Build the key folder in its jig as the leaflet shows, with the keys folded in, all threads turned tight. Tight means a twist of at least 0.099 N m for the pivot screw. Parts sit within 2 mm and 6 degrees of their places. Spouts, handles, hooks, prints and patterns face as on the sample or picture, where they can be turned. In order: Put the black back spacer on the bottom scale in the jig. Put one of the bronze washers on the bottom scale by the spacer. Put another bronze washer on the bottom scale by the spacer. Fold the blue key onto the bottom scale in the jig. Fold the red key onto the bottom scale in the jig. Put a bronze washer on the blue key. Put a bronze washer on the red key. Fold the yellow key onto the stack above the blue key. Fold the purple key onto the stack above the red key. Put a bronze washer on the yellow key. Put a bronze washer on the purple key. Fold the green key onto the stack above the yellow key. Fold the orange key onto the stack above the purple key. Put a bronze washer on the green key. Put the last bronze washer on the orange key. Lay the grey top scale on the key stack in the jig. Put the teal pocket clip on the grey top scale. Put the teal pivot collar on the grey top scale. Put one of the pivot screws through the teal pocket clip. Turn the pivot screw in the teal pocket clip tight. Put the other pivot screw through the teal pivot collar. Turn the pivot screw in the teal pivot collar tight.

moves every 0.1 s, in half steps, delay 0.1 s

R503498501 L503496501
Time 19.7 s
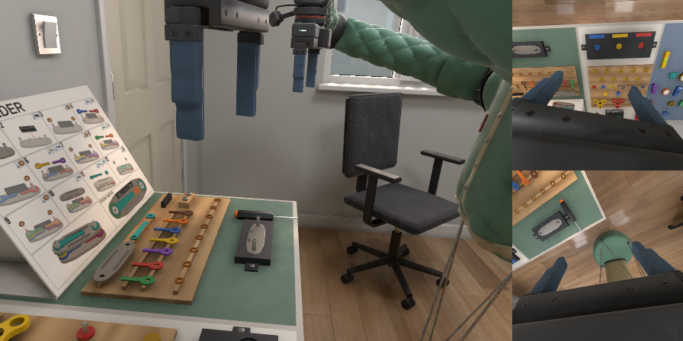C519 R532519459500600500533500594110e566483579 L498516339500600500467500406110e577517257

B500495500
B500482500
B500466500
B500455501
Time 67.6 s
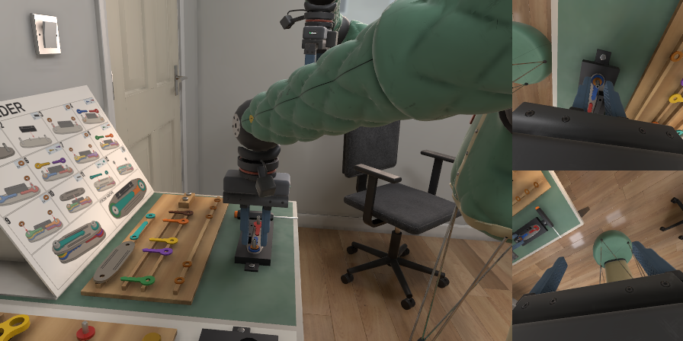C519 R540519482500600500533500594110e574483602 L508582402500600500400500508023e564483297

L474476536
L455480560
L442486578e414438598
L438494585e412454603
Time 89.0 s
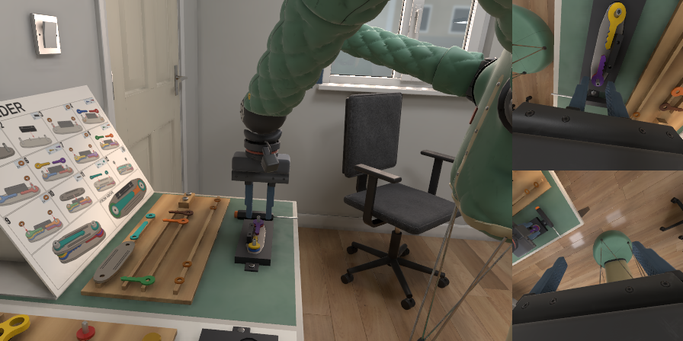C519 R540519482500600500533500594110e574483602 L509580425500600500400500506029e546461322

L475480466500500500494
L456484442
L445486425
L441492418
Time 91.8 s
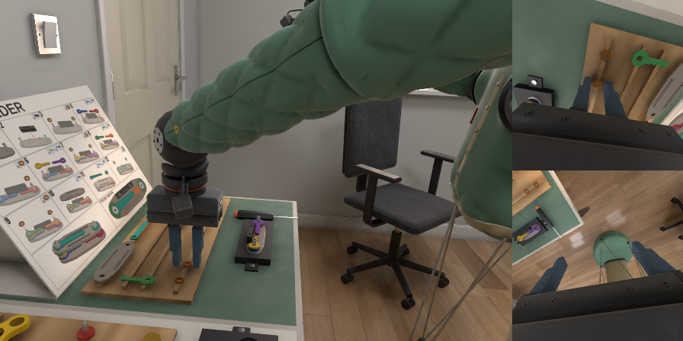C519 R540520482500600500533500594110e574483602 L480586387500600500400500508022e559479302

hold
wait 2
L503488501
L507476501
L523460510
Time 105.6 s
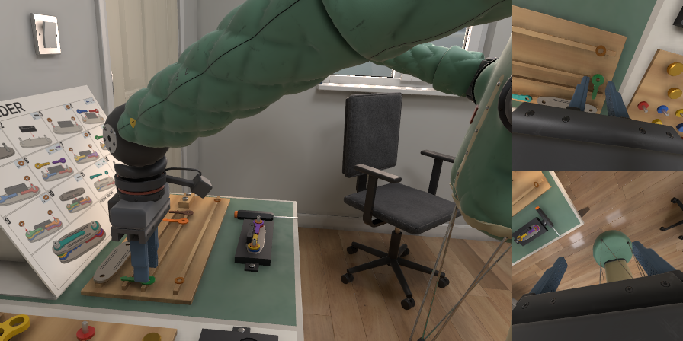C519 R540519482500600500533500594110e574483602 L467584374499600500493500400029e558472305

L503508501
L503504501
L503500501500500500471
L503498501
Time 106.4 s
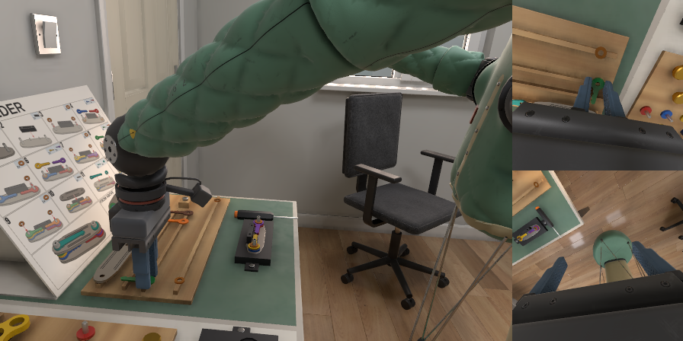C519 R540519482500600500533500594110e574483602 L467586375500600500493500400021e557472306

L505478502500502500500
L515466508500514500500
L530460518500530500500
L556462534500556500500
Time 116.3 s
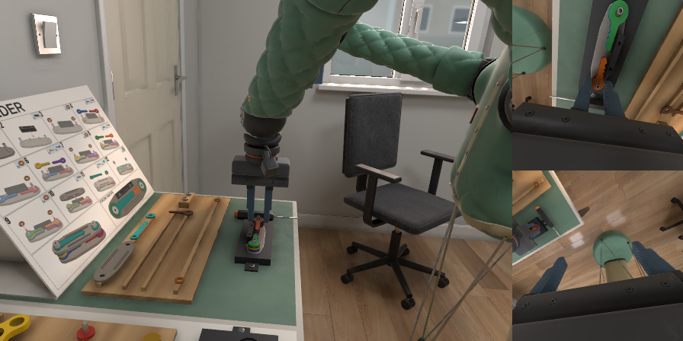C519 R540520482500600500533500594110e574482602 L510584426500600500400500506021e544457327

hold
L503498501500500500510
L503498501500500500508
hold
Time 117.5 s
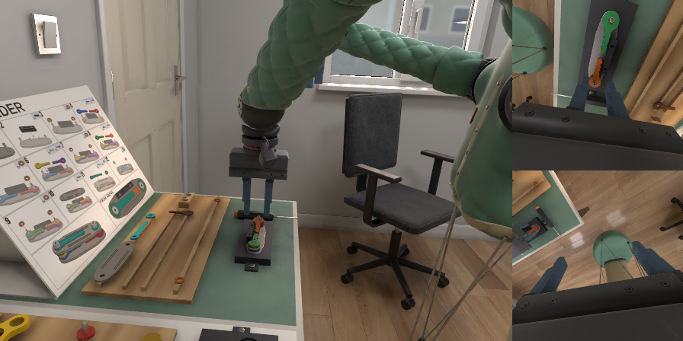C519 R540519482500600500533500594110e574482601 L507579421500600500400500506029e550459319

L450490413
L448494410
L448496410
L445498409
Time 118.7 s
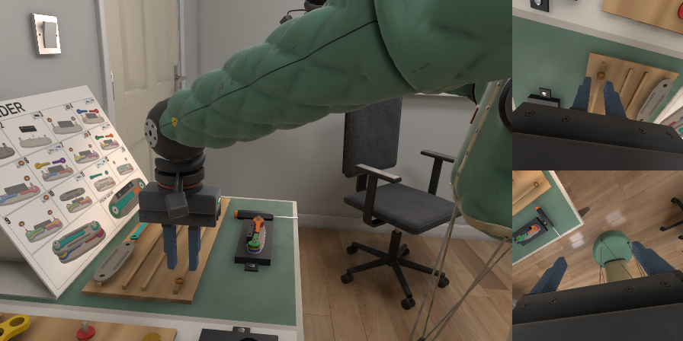C519 R540520482500600500533500594110e575483602 L480581377501600500400501508023e566478297

hold
hold
L501498497
L500500496
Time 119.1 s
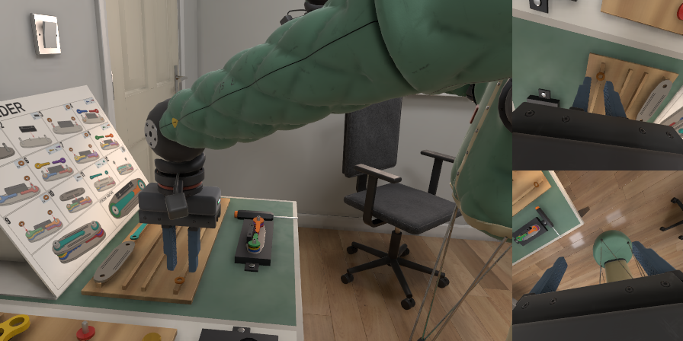C519 R540519482500600500533500594110e574483602 L480582377500600500400500508023e566478297

L499502494
L499504494
L500508496
L502512499
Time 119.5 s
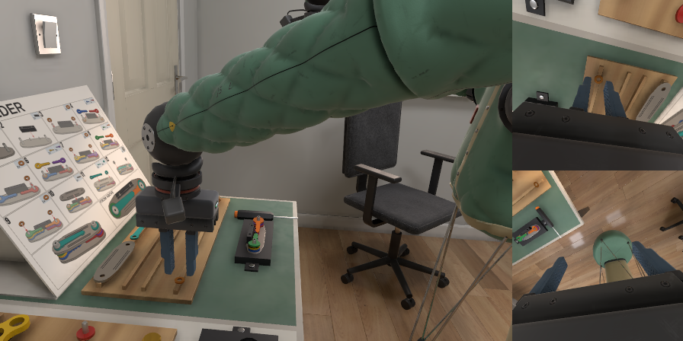C519 R540520482500600500533500594110e574483602 L479583376500600500400500508023e566479297

L503512501
L503508501
L503504501
hold
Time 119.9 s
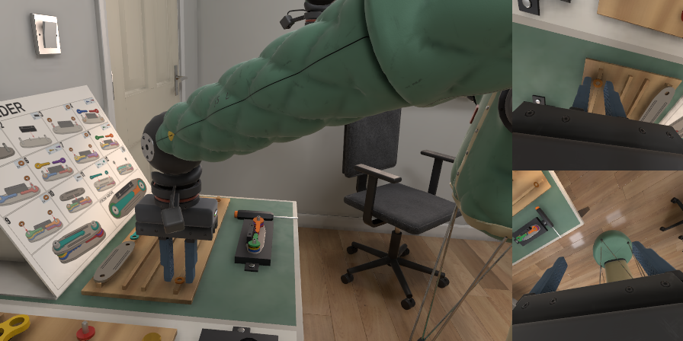C519 R540520482500600500533500594110e574483602 L479586376500600500400500508023e565479297

hold
L502496499501500502477
hold
hold
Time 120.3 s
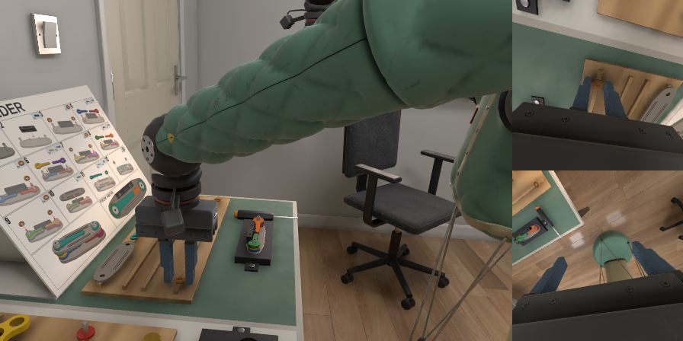C519 R540520482500600500533500594110e574483602 L479586376500600500400500508015e565480297

hold
hold
L504488500
L506476503
L515464512
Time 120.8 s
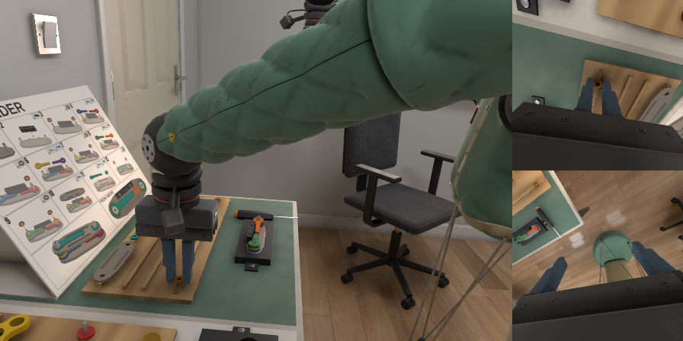C519 R540520482500600500533500594110e574483602 L479585376500600501400500508015e566479297

L531456524
L553460544
L570470560
L578486567
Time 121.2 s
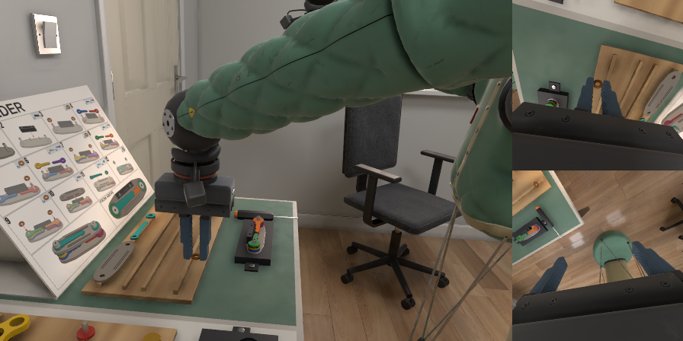C519 R540519482500600500533500594110e575483602 L489577384499600500400499508015e568477296

L579496569499500498500
L577502568
L572506564
L553512544
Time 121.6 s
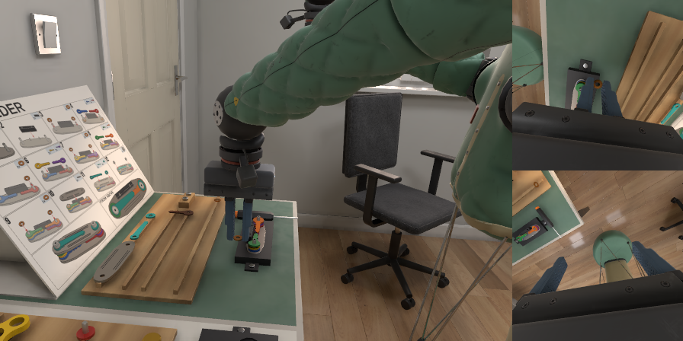C519 R540520482500600500533500594110e574483602 L504578398500600499400500508015e565471300

L531512524
L514508509
hold
L503496501
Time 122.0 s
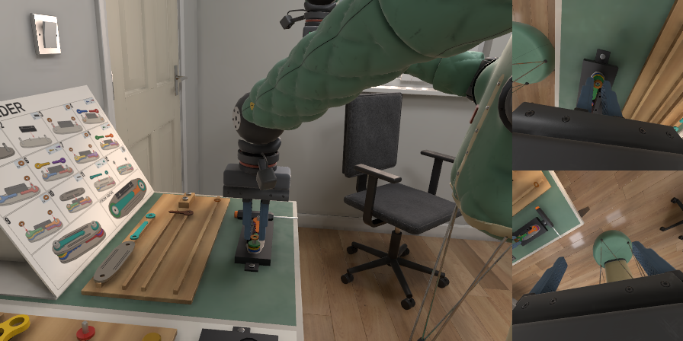C519 R540520482500600500533500594110e574483602 L508581401500600500400500508015e564470302

hold
hold
L502498504
hold
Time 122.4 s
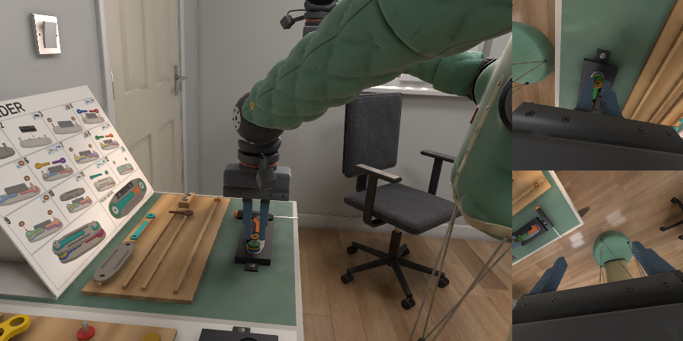C519 R540519482500600500533500594110e574483602 L508580402500600500400500508015e563470302

L501500502
L503502501
L503504501
L503506501
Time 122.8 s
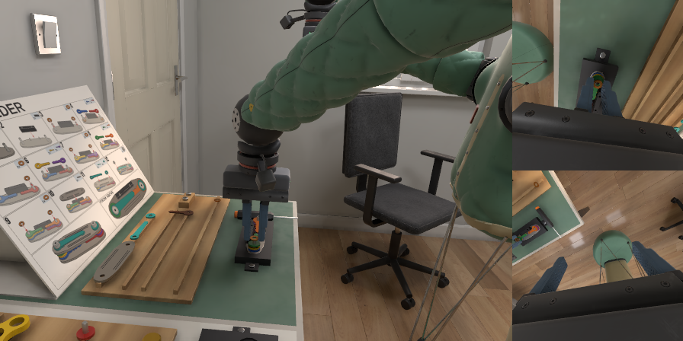C519 R540520482500600500533500594110e574483602 L508582402500600500400500508015e563470303

L503508501
L503508501
hold
hold
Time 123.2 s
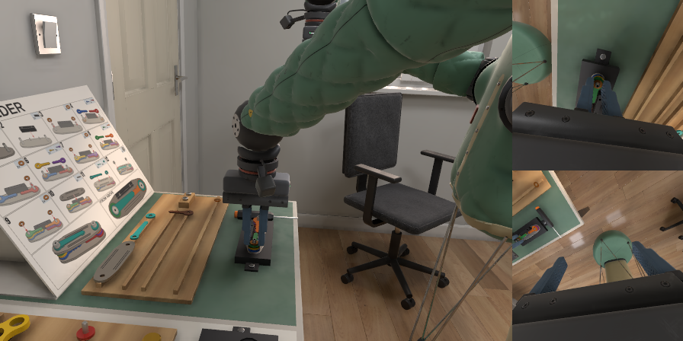C519 R540520482500600500533500594110e574483602 L508584402500600500400500508015e562470303

hold
L503496501500500500510
L503496501500500500508
hold
hold
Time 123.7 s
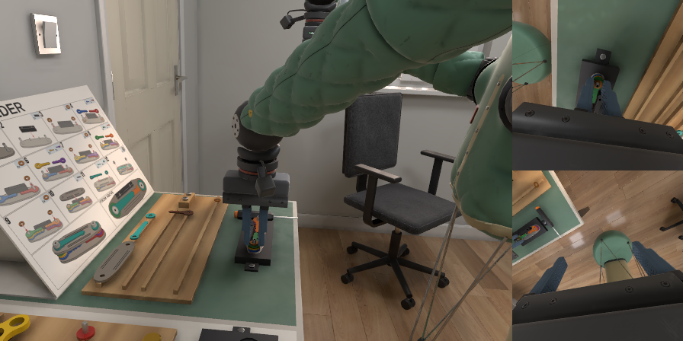C519 R540520482500600500533500594110e574483602 L508584402500600500400500508023e562470303

L503490501
L503480501
L501474506
L497474515
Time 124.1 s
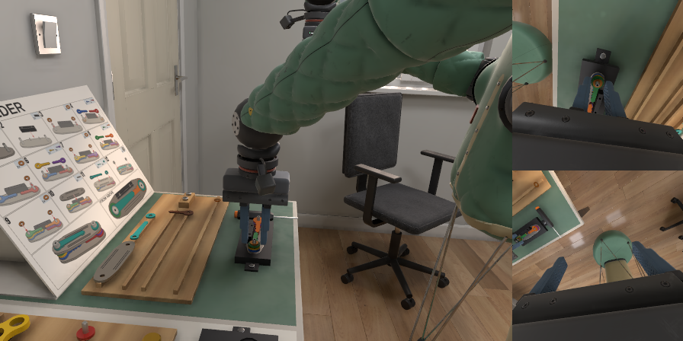C519 R540520482500600500533500594110e574483602 L508581402500600500400500508023e563469303

L487480536
L475484568
L465486593
L464490603
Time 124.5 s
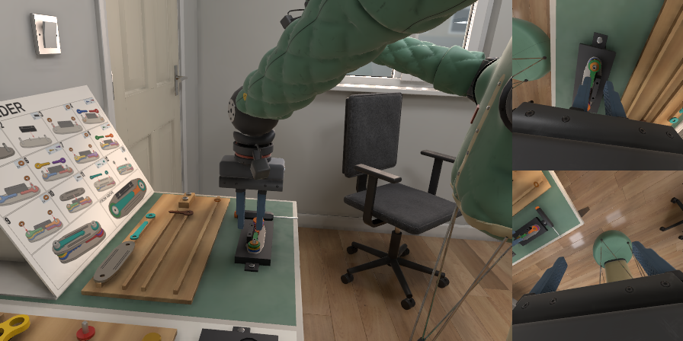C519 R540519482500600500533500594110e574483602 L504578412500600500400500508023e552461316

L460494605
L462496604
L463498601
L463500601
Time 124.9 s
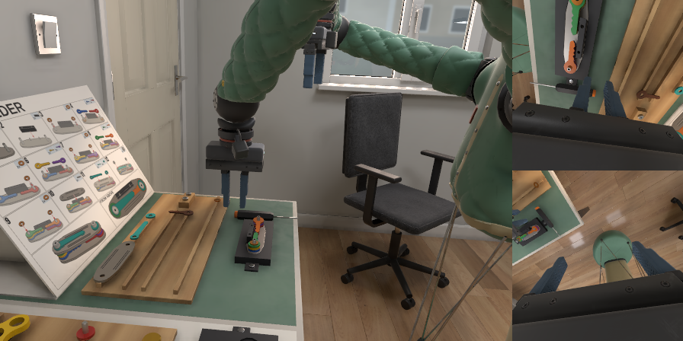C519 R540520482500600500533500594110e574482601 L495577434501600499400501508023e537454339

L463504597
L466508590
L476510569
L487512539
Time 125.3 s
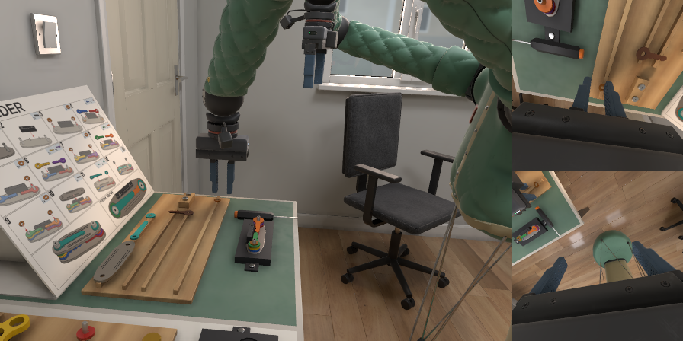C519 R540520482500600500533500594110e574482601 L487579454501600500400501508023e527453358

L496510514
hold
hold
hold
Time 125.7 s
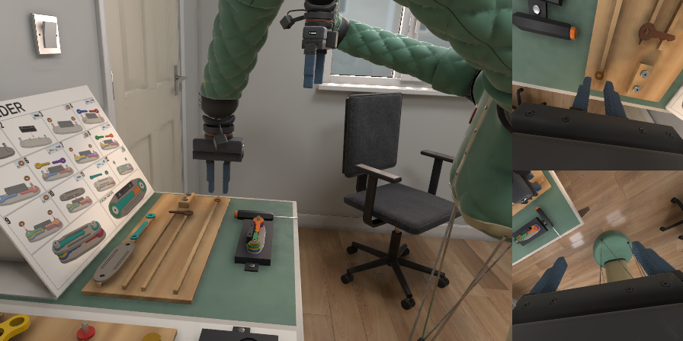C519 R540519482500600500533500594110e574482601 L486582457500600500400500508023e526454360

hold
L501498497
L501500493
L500502491
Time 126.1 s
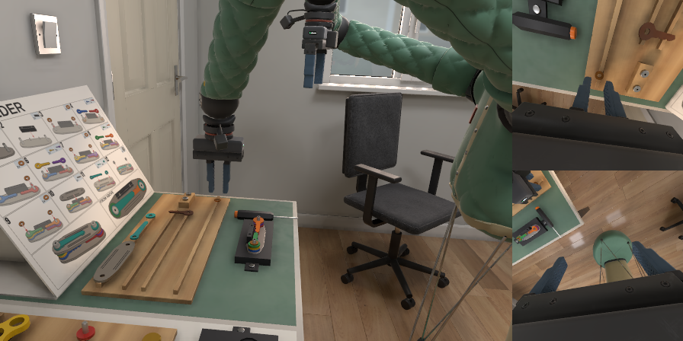C519 R540520482500600500533500594110e574482601 L485582457500600500400500508023e526455359

L501504493
L501510497
L502514499
L503514501
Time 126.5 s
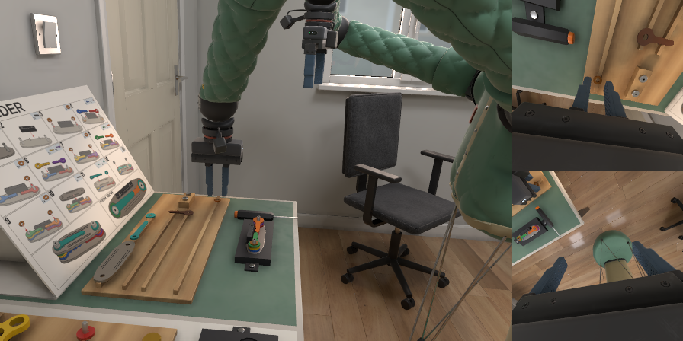C519 R540519482500600500533500594110e574482601 L485584455500600500400500508023e525456359

L503510501
L503504501
L503500501
L503498501501500502477
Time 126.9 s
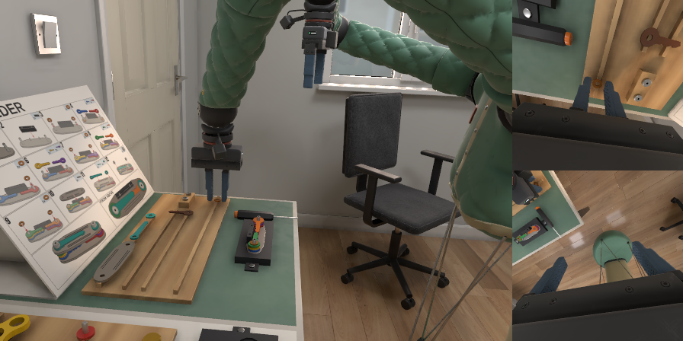C519 R540520482500600500533500594110e574482601 L485586455500600500400500508023e525457360

hold
L503496501
hold
hold
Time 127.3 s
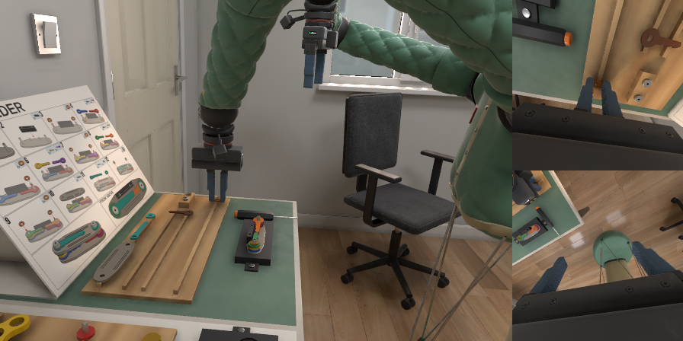C519 R540519482500600500533500594110e574482601 L485586455500600500400500508015e525456360

hold
L503496501
L503488501
L504478498
L514464488
L526456473
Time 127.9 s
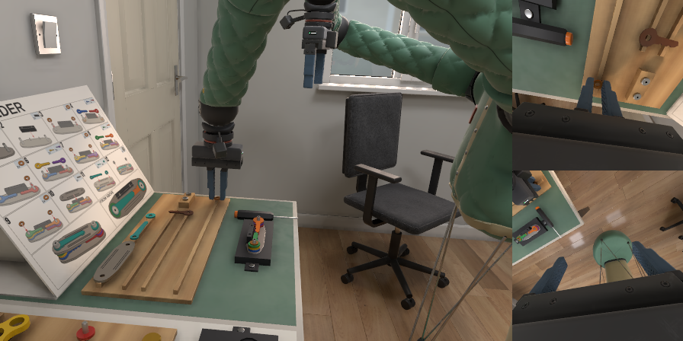C519 R540520482500600500533500594110e574482601 L485584455500600501400499508015e527455357

L544460450
L558472431
L568486419
L567496422
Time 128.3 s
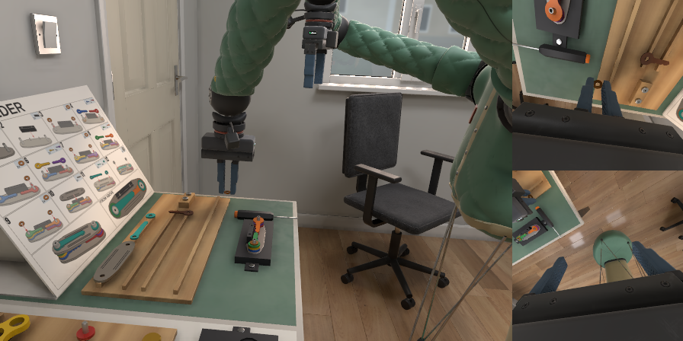C519 R540519482500600500533500594110e574482601 L495577443499600501400499508015e536452342

L567504422497500499500
L560508430
L545512449
L524512474
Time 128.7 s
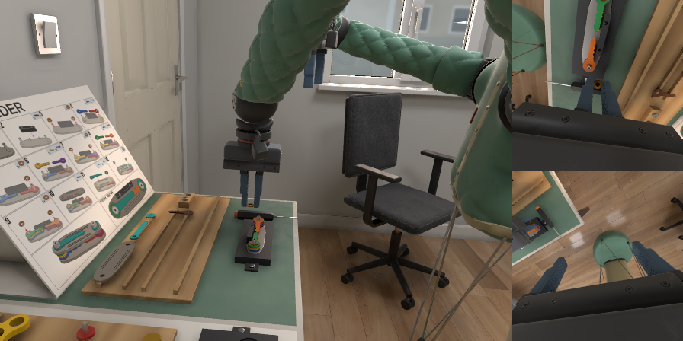C519 R540520482500600500533500594110e574482602 L508578428499600501400499508015e546455327

L511508492
L504502500
hold
hold
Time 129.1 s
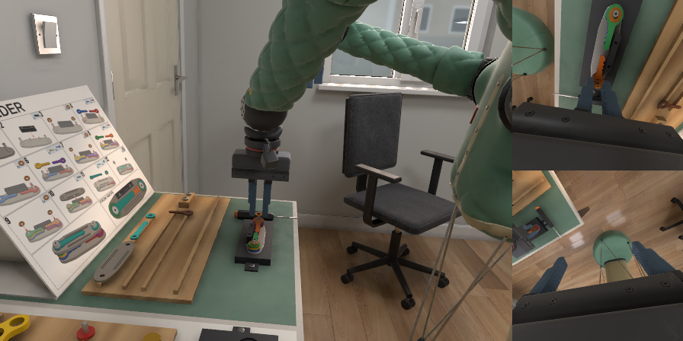C519 R540520482500600500533500594110e574483602 L509580425500600500400500508015e546456326

hold
hold
L501498502
L502500504
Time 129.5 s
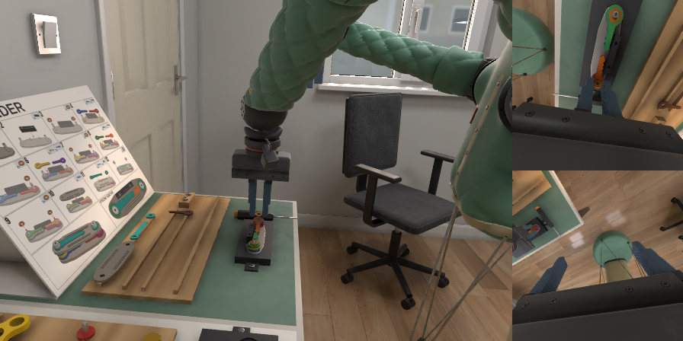C519 R540519482500600500533500594110e574482601 L510580425500600500400500508015e546456326

L504502503
L503506501
L503508501
L503508501
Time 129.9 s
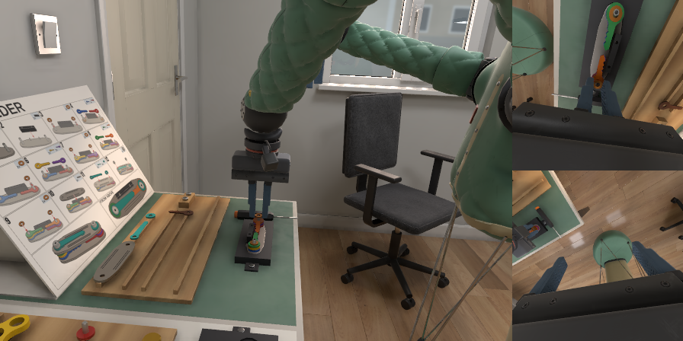C519 R540520482500600500533500594110e574482602 L509582426500600500400500508015e545456327

L503508501
hold
hold
hold
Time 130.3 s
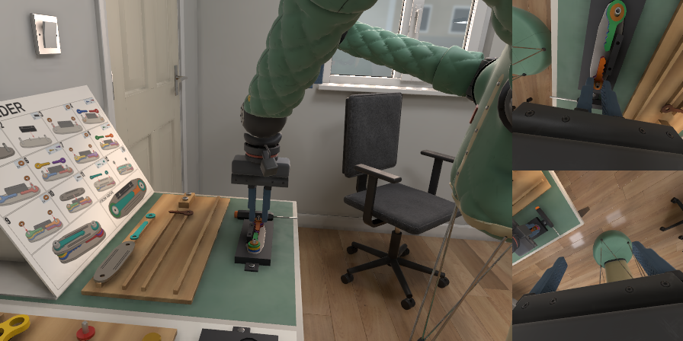C519 R540520482500600500533500594110e574482602 L510584426500600500400500508015e544457327

hold
hold
hold
hold
hold
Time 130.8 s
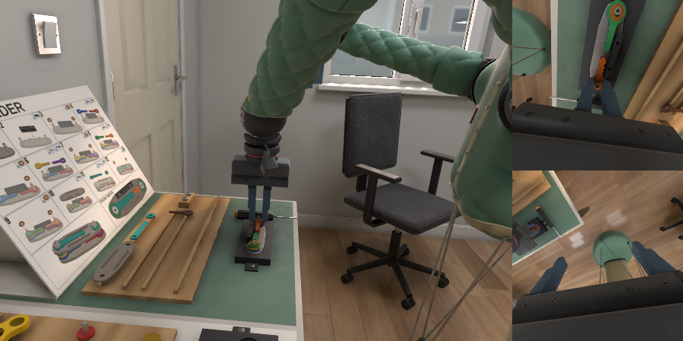C519 R540520482500600500533500594110e574482602 L510584426500600500400500508015e544457327

L503496501500500500510
L503496501500500500508
hold
hold
